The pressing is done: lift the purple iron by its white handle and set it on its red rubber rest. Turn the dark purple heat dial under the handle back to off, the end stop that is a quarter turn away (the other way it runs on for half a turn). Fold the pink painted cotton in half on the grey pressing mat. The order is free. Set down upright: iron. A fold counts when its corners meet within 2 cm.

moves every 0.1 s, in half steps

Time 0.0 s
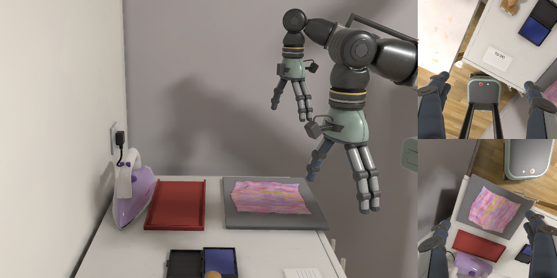C516 R556572565500600500545500411126t500425646i512574647m488574647e579520560 L558579439500600500455500589126t500575645i512426647m488426647e582524443

R501498498t500501500i500499500m500499500 L501498498t500499500i500501500m500501500
R503500499500504500500t500512500i500488500m500488500 L501500507500506500500t500488500i500512500m500512500
R502506501500512500500 L502504519500514500500i500512500m500512500
R504514505500526500500t500510499i500490499m500490499 L504510545500532500500t500489500i500511500m500511500
R506522505500540500500t500507499i500490499m500490499 L507518573500554500500t500493499i500511499m500511499
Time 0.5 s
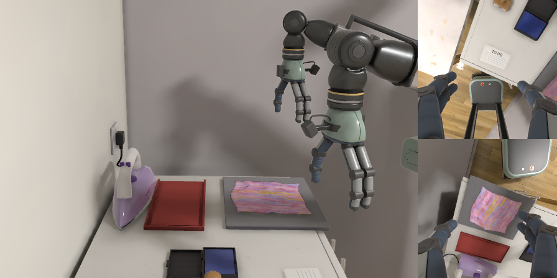C516 R557574566500600500537500407105t500438646i512560647m488560647e579521560 L558580444500600500465500594106t500562646i512439647m488439647e582524446

R509530509499552502500t500506500i500489500m500489500 L509526601500572500500t500494500i500511500m500511500
R511536510499562502500t500506500i500488500m500488500 L510530617501586503500t500494500i500511500m500511500
R512542511499570502500t500506500i500488500m500488500 L509532626501592503500t500494500i500512500m500512500
R512544511499574502500t500507500i500488500m500488500 L509532631501594503500t500493500i500512500m500512500
R512546511500578500500t500508500i500489500m500489500 L509532631500594500500t500492500i500512500m500512500
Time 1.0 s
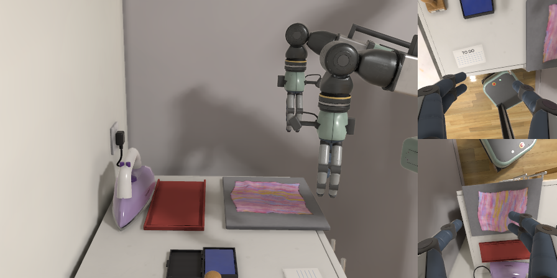C516 R559583568499600499490499401078t500448646i512543647m488543647e582528562 L560587470499600500528500596078t500553646i512457647m488457647e585530466

R512546511500580500500t500509500i500495500m500495500 L509532631500594500500t500491500i500505500m500505500
R512546511500578500500t500509500i500496500m500496500 L511534632500596500500t500491500i500504500m500504500
R512546511499578502500t500509500 L510536633501598503500t500491500
R512548511499576502500t500499500i500497500m500497500 L511538632501598503500t500502500
R512550513499576502500t500508499i500491499m500491499 L509540626499596502500t500495499i500507499m500507499
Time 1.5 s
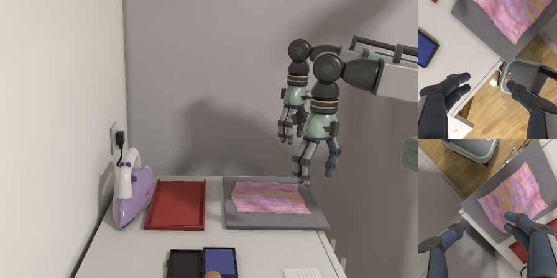C516 R561593571498600500437499422063t500457646i512537647m488537647e586536563 L562595498498600500584501554064t500544646i512463647m488463647e587536489

R512552511499576502500t500504500i500498500m500498500 L510544620499596502500t500496500i500501500m500501500
R512552511497576501500t500513498i500493499m500493499 L509546615499596502500t500491499i500505499m500505499
R512552511497570501500t500501500i500504500m500504500 L510548608499592502500t500498500i500497500m500497500
R511548510497564501500 L509544601499588502500
R510540507499552502500 L507538582500572500500
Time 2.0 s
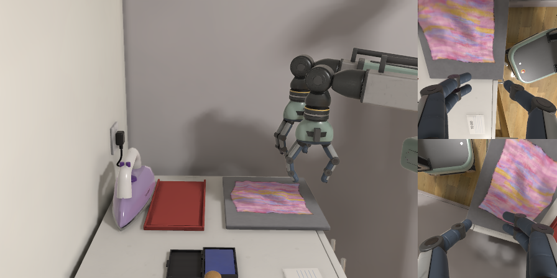C516 R564604573497600499407497464055t500463645i512535646m488535646e589545566 L564605522497600500599503489057t500538645i512464646m488464646e588545510

R506530505500538500500 L505526561500554500500
R505516503500524500500 L502516535500532500500
hold
hold
R501498498
L501498498502500501500
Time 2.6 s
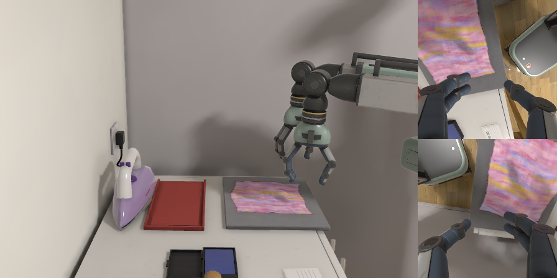C516 R564608574497600499403497478057t500463645i512537646m488537646e590548566 L564608528497600500596503471058t500538645i512463646m488463646e588548517

hold
L501498498
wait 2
L501496498
R500496496
hold
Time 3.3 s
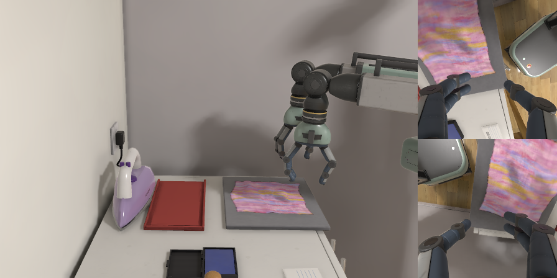C516 R564607574497600499403497477057t500463645i512537646m488537646e590548566 L564607528497600501596503471058t500538645i512463646m488463646e589548517

hold
hold
R501500498t500501500i500499500m500499500 L501500498t500499500i500501500m500501500
R501508498t500512500i500488500m500488500 L499508497t500488500i500512500m500512500
R499520497 L499520497
R498544495t500511500i500489500m500489500 L497544496t500488500i500512500m500512500
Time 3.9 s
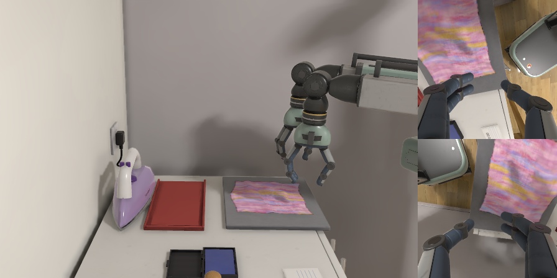C516 R564608574497600499403497477046t500468645i512531646m488531646e590549566 L564608528497600501596503471047t500533646i512468646m488468646e589549517

R497564492t500503500i500497500m500497500 L496564495t500496499i500503500m500503500
R497578492t500502500i500497500m500497500 L494578495t500497500i500503500m500503500
R497580492t500505499i500497500m500497500 L496580495500498500500t500495499i500503500m500503500
R499568493t500501500i500498500m500498500 L496568498t500499500i500502500m500502500
R500550496t500505499i500497500m500497500 L497552496t500496499i500504499m500504499
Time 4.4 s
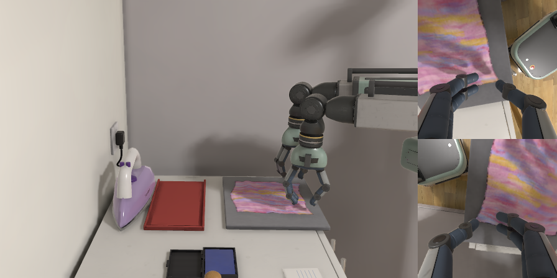C516 R564624572497600499403497477028t500477645i512523646m488523646e589561565 L563624527497600501596503471029t500523645i512477646m488477646e588562516

R501530498t500499500i500500501m500500501 L499532497t500501500i500500501m500500501
R501516498 L499518497t500501501
Ri500501500m500501500 Lt500502501i500499501m500499501
hold
Rt500499501
hold
Lt500501500
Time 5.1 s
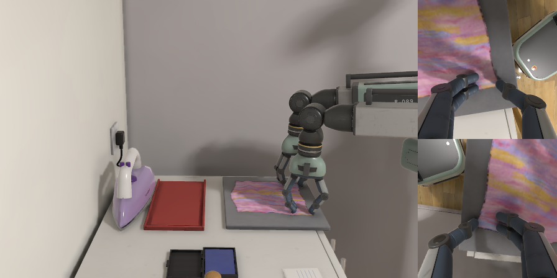C516 R564629572497600499403497477030t500476645i512523647m488523647e589565565 L563629527497600501596503472029t500523645i512477647m488477647e587565516

hold
R501500498 L501500498
R501502498 L501502498
R499504497 L501504498t500501501
L501506498t500502501
R498504499
L500506500
Rt500502500i500499500m500499500 L498506499t500498500i500503499m500503499
R496504498t500507498i500495499m500495499 L497506501t500494498i500506498m500506498
R493504496t500511497i500492498m500492498 L495506502t500489497i500510497m500510497
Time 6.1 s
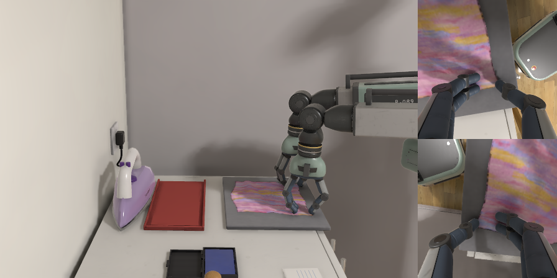C516 R564629572498600499403497477027t500477645i512522646m488522646e589565565 L563629527497600501596503472026t500522645i512479646m488479646e587566517

R490504497t500515495i500489497m500489497 L492506503t500486495i500511497m500511497
R490502497 L490504502t500488496i500509497m500509497
R495502497t500509497i500492498m500492498 L493502501t500492497i500507498m500507498
R495500497t500506499i500494499m500494499 L494502499t500495499i500506499m500506499
R495502497i500494499m500494499 L494502499t500496500
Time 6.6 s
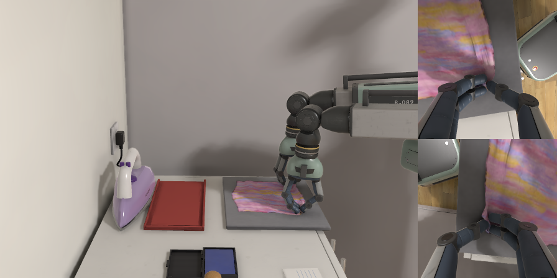C516 R562630572497600499403497477000t500494640i512510643m488509643e587565564 L561630528497600501596503472000t500507640i512492643m488492643e586566517

R493502496t500504499i500495499m500495499 L494504499t500497500i500504500m500504500
R493504496t500504499i500495499m500495499 L493506501t500496500i500504500m500504500
R492504498i500495499 L493506501t500496499
R492504498t500505499 L491506500t500495499i500504500m500504500
R492504498m500496499 Li500504499m500504499
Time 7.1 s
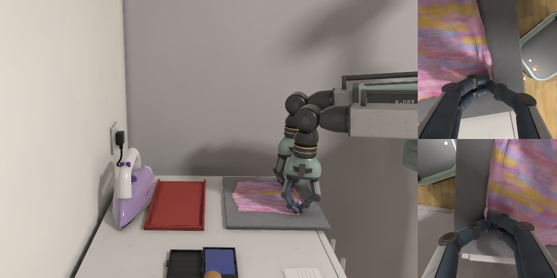C516 R561630571497600499403497477000t500494641i512506643m488506643e586566564 L560630528497600501596503472000t500506641i512496643m488495643e584566517

Rt500506498i500496499 Lt500494498
Rt500506498m500496499 L496506500i500504499m500504499
Ri500495499
R496506498t500507498m500495499 Lt500494498
Lt500493498m500504499
hold
Rt500508497i500494498m500495498 Li500504498m500505498
Lt500493497i500505498
R496506498500498500500m500494498
hold
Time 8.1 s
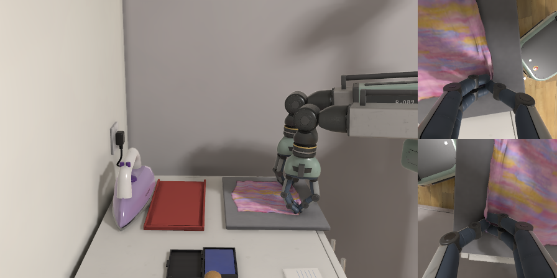C516 R561629571497600499403497477000t500494642i512506644m488506644e586565564 L560629528497600501596503472000t500505642i512496644m488496644e584566518

hold
hold
Lt500492497
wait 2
Lm500506498
hold
R496504498 L496504500
R495500497497500501500 L496500500503500499500
R492490498496500500500 L491490500504500500500i500506498
R487478498493500501500 L487478498509500500500
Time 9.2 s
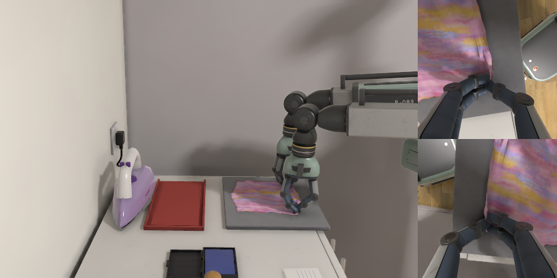C516 R560629571497600498403497477000t500495643i512506645m488506645e585565565 L559629529497600502596503472000t500505643i512496644m488496644e583566517

R483466498493500501500t500509496i500493497 L482466500509500500500t500492496m500507497
R479458498m500493497 L478460500
R474460498496500500500 L474460502504500500500t500492496i500506497
R472464497 L472464502
R477474497 L477472502
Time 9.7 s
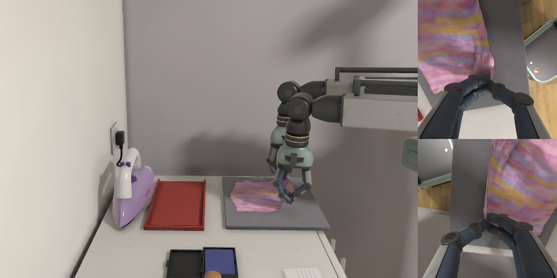C516 R555621571497600494403496477000t500495643i512507645m488506645e581560567 L554621529497600506596504472000t500504642i512497644m488496644e579560516

R483480498 L485482499
L492490498
R496494498 L496494498
hold
hold
R495492497502500505500 L496492500502500505500
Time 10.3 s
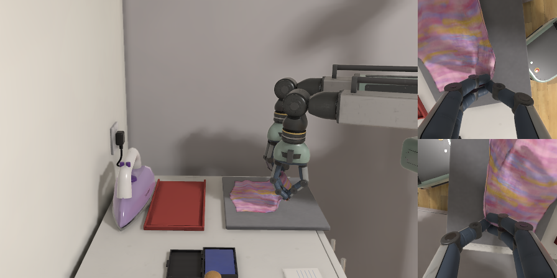C516 R553620571497600494403495477000t500495643i512507645m488506645e579558567 L552620529497600506596504472000t500504642i512497644m488496644e577558516

R486486497501500512500 L487486500501502512500
R470480498501500521500 L473480500500502522500
R453476500501502530500 L459478501501500530500
R438484502502502535500 L443484502501500534500
R429494502502500535500 L432494501501500537500
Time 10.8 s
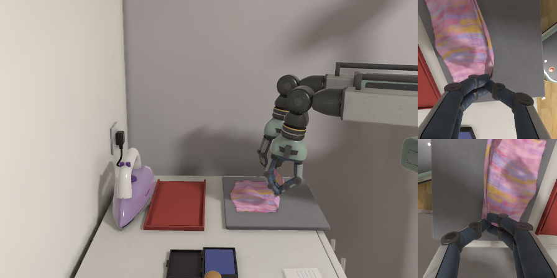C516 R545616571482598495404481477000t500495643i512507645m488506645e580556566 L545616530482598507594519471000t500504642i512497644m488496644e579556516

R426514500501500532500 L428512501501500534500
R426528500501500530500 L430528500501500530500
R434538502500500527500 L436538498501500525500
R443540502502500523500 L445542499502500523500
R453536503502500519500 L454536497502500519500
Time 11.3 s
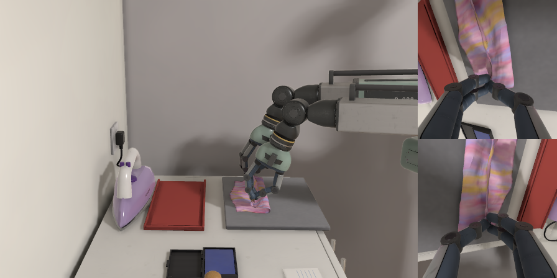C516 R531621572463593495410463477000t500495643i512507645m488506645e577563567 L531621530464593507588537471000t500504642i512497644m488496644e577564516

R465528502502500514500 L466528496502500514500
R478520500500500509500 L477518497500500509500
R485510499 L486512497501500507500
R492504498500500504500 L494506499
hold
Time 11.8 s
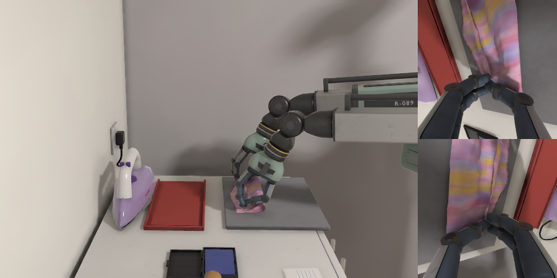C516 R524626572456590495413456477000t500495643i512507645m488506645e575568567 L525626530456589507585545472000t500504642i512497644m488496644e575569516

hold
hold
hold
Rt500504498i500496499m500497499 Lt500497499i500502499m500503499
Rt500496501i500503501m500504501 Lt500505501i500494501m500495501
Rt500490503i500508502m500508502 Lt500511503i500489502m500490502
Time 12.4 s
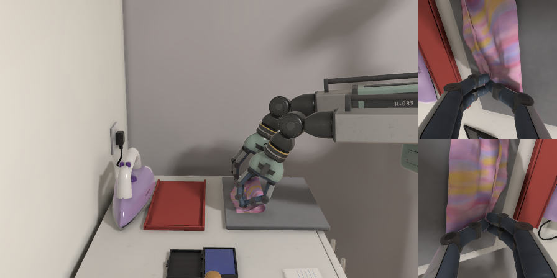C516 R524626572455589495414455477000t500493643i512508645m488508645e576568567 L525626530455589508585545472000t500506643i512494645m488494645e575569516

Rt500489503i500509502m500509502 Lt500512503i500489502m500489502
Rt500492502i500506501 Lt500509502
Lt500504501m500497501
Rt500499500m500501500 Lt500501500m500499500
L498498499
R492492498 L491492500
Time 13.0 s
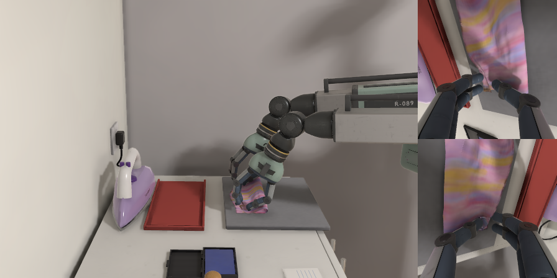C516 R524626572455589495414455477014t500484646i512515647m488515647e576568567 L525626530455589508585545472014t500516645i512485646m488485647e575569516

R481488497 L481486502
R470490502 L472488497501500503500
R465496507 L466496492502500505500
R468508510 L470508489502500505500
R475514510 L477516488503500508500
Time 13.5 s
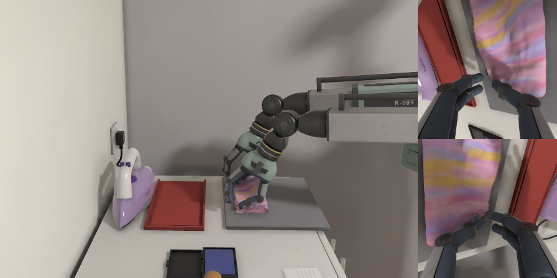C516 R519625573455589495414455477014t500484646i512515647m488515647e570568568 L520625529454588508584547472014t500516645i512485646m488485647e571569515

R483512507 L483512489504500506500
R486500506 L487500491504500506500
R489478503 L488478494
R490454502 L490454497500500504500
R494426499 L492424498501500503500
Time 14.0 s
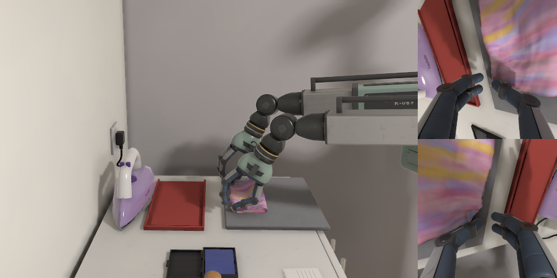C516 R515626574455589495414455477014t500484646i512515647m488515647e567567570 L516625528450586510582550473014t500516645i512485646m488485647e570569513

R496406498 L496406498501500498500
R496406498 L499408497
R499420497 L499422497
R499450497 L501450498
R501474498
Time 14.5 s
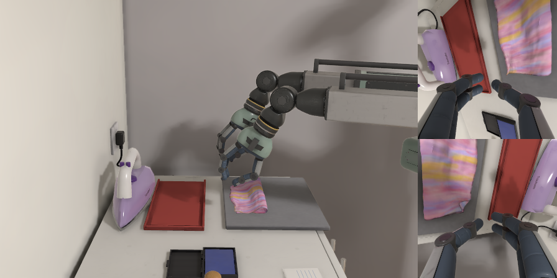C516 R515609575455589495414455477014t500484646i512515647m488515647e566554570 L515608528451586510582550473014t500516645i512485646m488485647e569555513

hold
hold
hold
R508512493498500495500 L504510497504502502500
R515526488495500488500 L508522497508502502500
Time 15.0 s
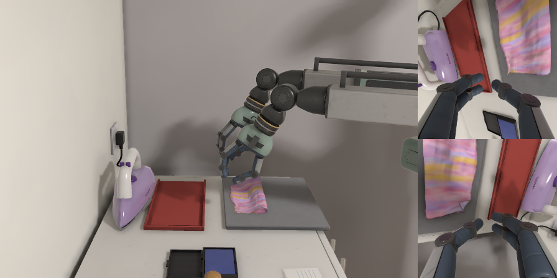C516 R515608574456590495413456477014t500484646i512515647m488515647e566553570 L515608528450586511582551473014t500516645i512485646m488485647e569554513

R526548480488500480500 L513540493512502504500
R533562474483500476500 L515550492515502506500
R534568473483498476500 L517556493515502506500
R530562477486498479500 L517556493514502503500
R520552483 L512548495512502504500
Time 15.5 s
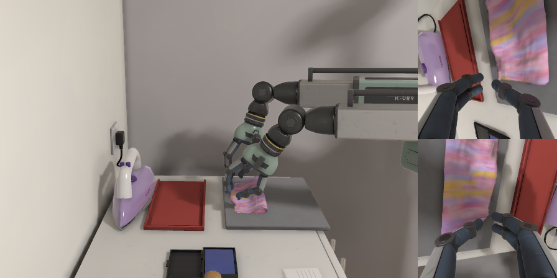C516 R522621569471594485407468481014t500484646i512515647m488515647e564561571 L518619527448583520580555477014t500516645i512485646m488485647e574565507

R511540492496500494500 L507542495508502502500
R504530497 L504532497
R497520501 L501526498
R493510505 L498518499
R491504509 L495510497
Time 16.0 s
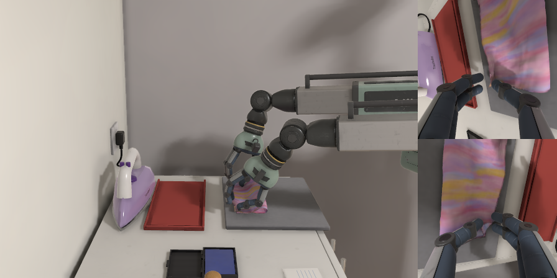C516 R522627569472595484407470481014t500484646i512515647m488515647e563566571 L519625527448582523580557478014t500516645i512485646m488485647e574571505

R486500513 L490506497
R483498516 L487502498
R481498519 L483502498
R481496519 L483502498
R482498518 L483502498
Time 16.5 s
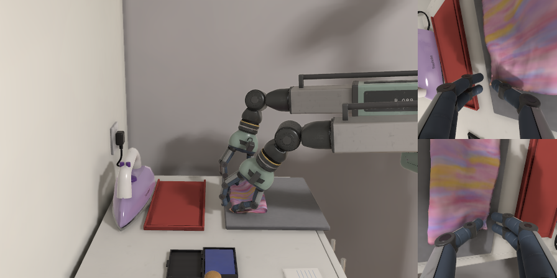C516 R518627573472595484407470481014t500484646i512515647m488515647e559566574 L516626527448582523580556478014t500516645i512485646m488485647e572573505

R481498515 L485502499
R484502514 L489496499
R486502513 L494486499
R491492509 L498470499
R495476504 L499456497
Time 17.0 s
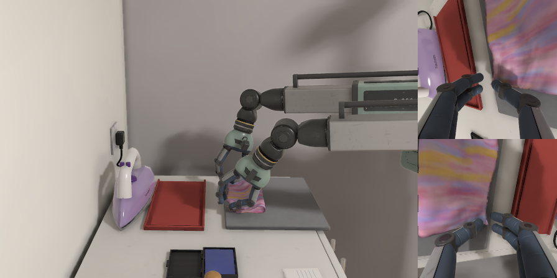C516 R515627576472595484407470481014t500484646i512515647m488515647e555567577 L514625527448582523580556478014t500516645i512485646m488485647e569571505

R497450501 L501444498
R500428500 L501440498
R501424498 L501444498
R501436498 L501454498
R501460498 L501470498
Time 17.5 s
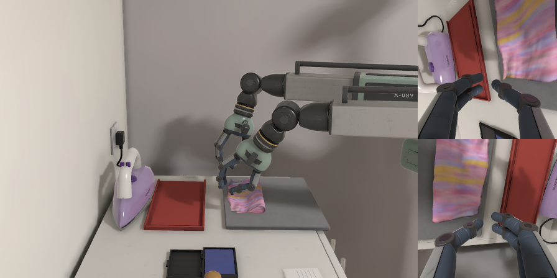C516 R515614576472595484407469481014t500484646i512515647m488515647e555557578 L514613527448582523580557478014t500516645i512485646m488485647e569562505

hold
hold
hold
hold
R501510494 L502510496
R499526488 L502526492
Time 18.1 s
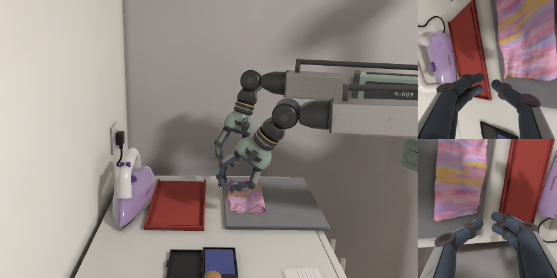C516 R515613576472595484407469481014t500484646i512515647m488515647e555555577 L514612527448582523579557478014t500516645i512485646m488485647e569561505

R499544484 L502542492
R499552484 L500550491
R501550489 L500550496
R501544494 L499542497
R498532499 L496532500
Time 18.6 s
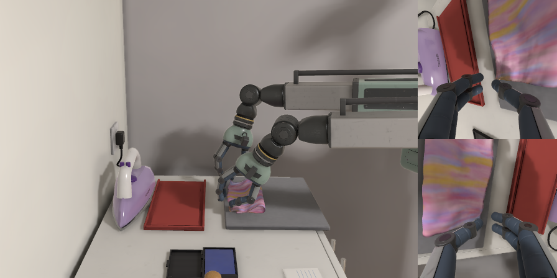C516 R514624574472595484407470481014t500484646i512515647m488515647e555564576 L513623526448582523579557478014t500516645i512485646m488485647e569569504

R496524500 L492526503
R494516504 L492518503
R495512504 L495514502
R502508505 L503508499
R508502506 L510504498
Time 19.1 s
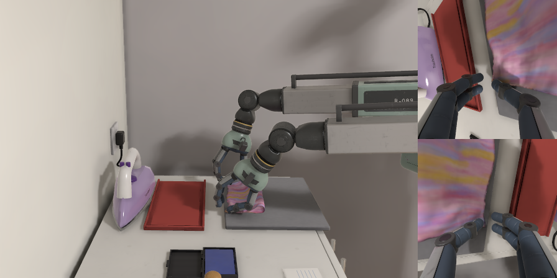C516 R514628575472595484407469481012t500485645i512515647m488515647e554567576 L512627526448582523579557478014t500516645i512485646m488485647e568573505

R512500508 L515500497
R513500509 L518498496
R514498507t500497501 L518498496
R512498506 L515496497
R508494502t500496501 L511494497
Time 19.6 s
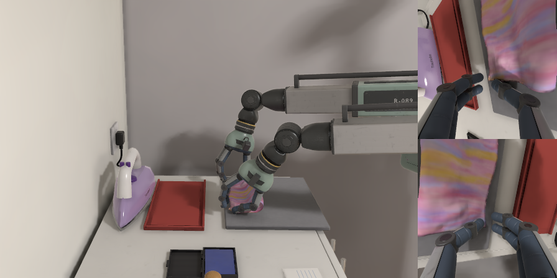C516 R516628577472595484407469481012t500486645i512515647m488515647e556567578 L516627526448582523579557478014t500516645i512485646m488485647e571573504

R504488500 L505488498
R503470499t500496501 L503470499
R500450500t500499500 L501448498
R496430498t500501500 L498428499
R492420498 L496420498
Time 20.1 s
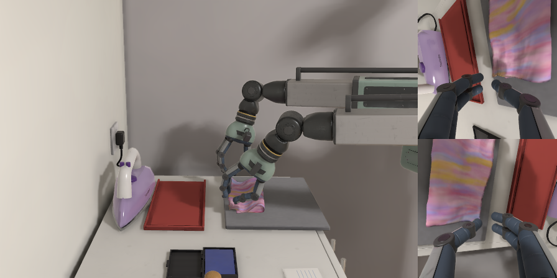C516 R516621577472595484407469481015t500482646i512515647m488515647e557561578 L516620526448582523579557478014t500516645i512485646m488485647e572567504

R492426498 L495428497
R491440500 L495442497
R494462499 L496462498
hold
hold
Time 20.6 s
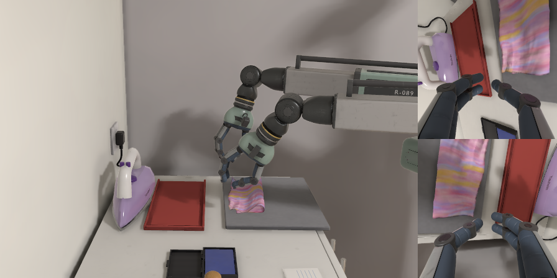C516 R515610577472595484407470481014t500484646i512515647m488515647e555552578 L515609526448582523580556478014t500516645i512485646m488485647e571558504

R501496498
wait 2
R500516504 L508518506
R500536509 L518538514
R500556509 L525560522
R502562505 L528566524
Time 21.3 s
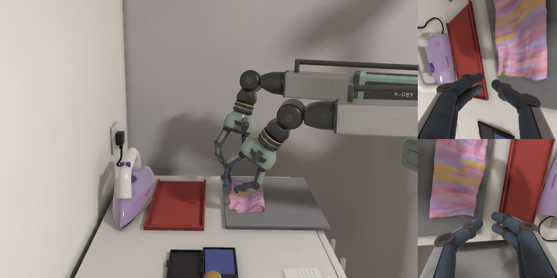C516 R514615578472595484407470481014t500484646i512515647m488515647e555557579 L517614528448582523580556478014t500516645i512485646m488485647e573563506

R502556501 L524564519
R503544499 L519556512
R501532498 L509542505
R501528498 L505530503
R502524496 L502518501
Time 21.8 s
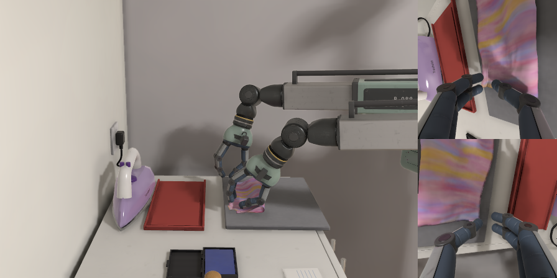C516 R515625578472595484407470481014t500484646i512515647m488515647e555565579 L520626531448582523579557478014t500516645i512485646m488485647e576572508

R502520496
R505514496 L506502496
R505506494 L512500495
R508502493 L518500491
R508500493 L522500491
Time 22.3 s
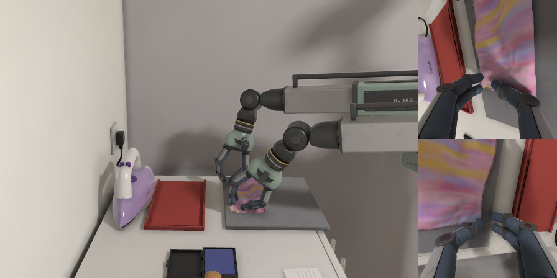C516 R515628578472595484407469481012t500486645i512515647m488515647e556567579 L522627530448582523579557478013t500515645i512485646m488485647e577573508

R508500493 L525500490t500502501
R507498495t500497501 L525498490
R505494496 L524498492
R504488497t500496501 L520498492t500503501
R501478498t500496501 L513496496
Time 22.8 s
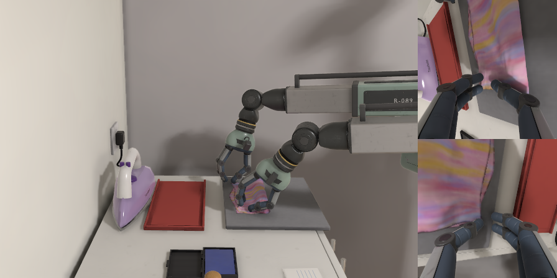C516 R516627577472595484407470481014t500484645i512515647m488515647e557567578 L527627529448582523579557478013t500515645i512485646m488485647e582573506

R501466498t500499501 L506488496t500504501
R499452497t500501500 L496468498t500504502
R497440496 L487446498t500502501
R495436497 L473428491t500499500
R495438497 L460420486t500498499
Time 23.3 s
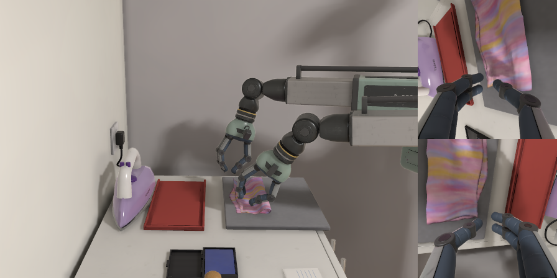C516 R516618577472595484407469481014t500483646i512515647m488515647e557559578 L526620528448582523580556478016t500518646i512485646m488485647e581567506

R495446497 L453426483
R496456498 L452442484
R498472499 L465464489
L482482495
hold
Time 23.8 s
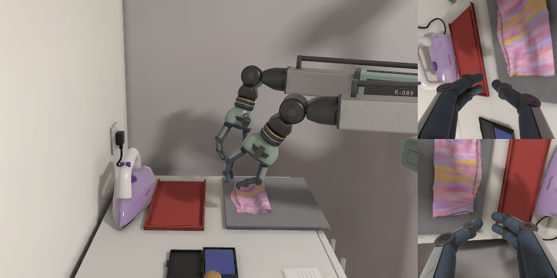C516 R515610577472595484407470481014t500483646i512515647m488515647e556552578 L518609526448582523580556478015t500517646i512485646m488485647e573558504

hold
hold
R491494491500502504500t500489500i500512500m500512500 L508494488499500497500
R480488483500504509500t500484500i500516500m500516500 L517490475498500495500
R460480468501506521500 L535482448495500488500
R440470456501508530500 L552474425494500481500
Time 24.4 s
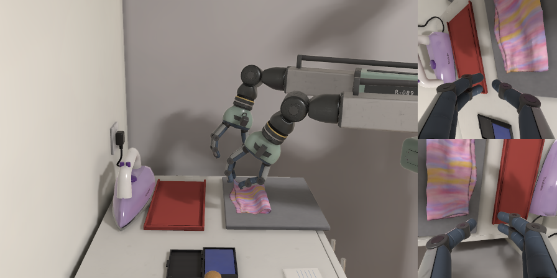C516 R512609575467593485408465483041t500470646i512528647m488528647e556552576 L520608522450584522581554477015t500517646i512485646m488485647e574556502

R420464441501512538500 L564468405490498475500
R407458432501514546500 L575464393488498471500
R402460427500514549500 L580460384487498469500
R404464428500514549500 L583460381487500469500
R407470432499514546500 L583460381487500469500
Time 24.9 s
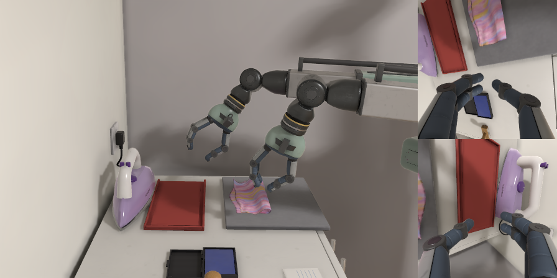C516 R492601562439579489422438490046t500467646i512531647m488531647e554553563 L536601500468594514590535474015t500517646i512485646m488485646e580545487

R409476433499512546500 L581460382487498469500
R409482433499512546500 L581460382487498469500
R409486436500512545500 L579462385487498469500
R415488438499510542500 L576464391487500469500
R425490446499510538500 L569468401488500471500
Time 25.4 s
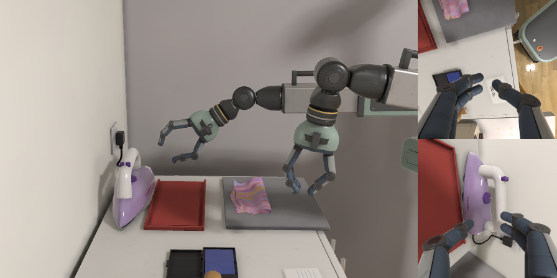C516 R474597549419558495442418497046t500467646i512531647m488531647e548561549 L551594478487599506595514473015t500517646i512485646m488485646e585536471

R443492457499506529500 L554474422490498479500
R462494469501504521500 L536482447494498486500
R480494483500502513500 L519490472496500491500
L509494487
hold
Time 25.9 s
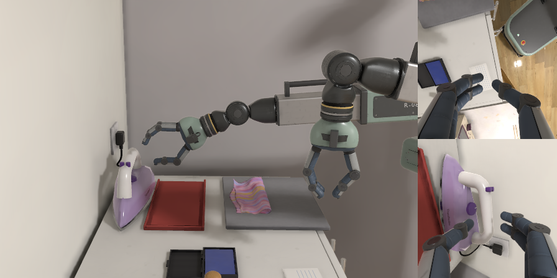C516 R463595542410543498457410499046t500467646i512531647m488531647e544567542 L561590465499600501596501473015t500517646i512485646m488485646e586533464

R501498498500500500500
hold
hold
R489502499501500498500
R474508498500500496500
R455514495501498494500
